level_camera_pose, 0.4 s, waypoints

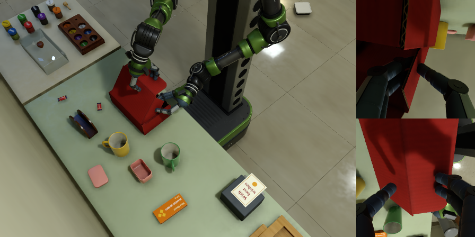R -156 1075 806, 10 99 9, 72 -13 68, 61, tips 0 -40 146, 12 39 146, -12 39 146. L -116 1166 742, -92 18 -33, 35 4 -94, 0, tips 0 9 144, 12 -6 145, -12 -6 145. Base. Camera 1283, -2 86 51, 100 3 0
R461769451510599509572487568061t500500500i500500500m500500500 L471791435408518467535504406000t500500500i500500500m500500500 B500500500

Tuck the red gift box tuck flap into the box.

R460775451489599489571515568062i500501501m500500501 L471791435408519466535504406000t500494498i500516491m500508497
